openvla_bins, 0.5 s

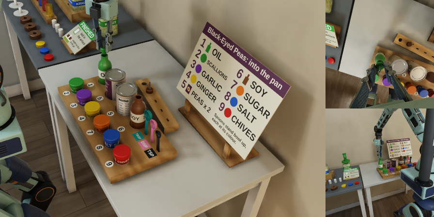R -215 -232 1403, -6 75 66, 90 32 -29, 26. Base. Camera 951, 5 -75 -65

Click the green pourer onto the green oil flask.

127 137 136 128 128 128 26 128 128 128
